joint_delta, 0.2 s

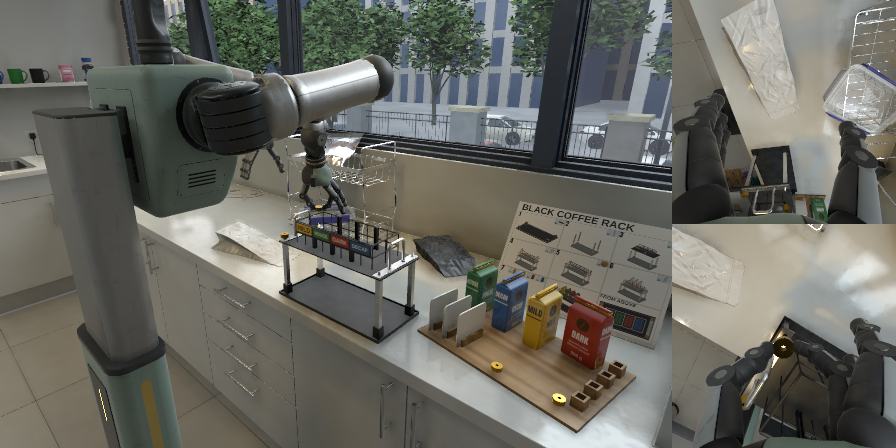R joints 101 6 -109 93 -62 -1 -129, 539 75 257, 20 16 -97, 60 -80 -1, 19, tips 0 -20 145, 23 80 144, 0 17 146, -23 80 144. L joints 120 48 -134 84 -71 21 -69, 576 417 309, 0 0 -100, 98 -20 0, 126, tips 0 76 145, 23 -74 147, 0 -74 147, -23 -74 147. Torso joints 871. Base. Camera -325 -874 661, 66 67 -34, 71 -71 -2

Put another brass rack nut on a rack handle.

R486499490498511484498485t500506498i500499501m500491497r500498501 L501502500501500500499500 B500500500
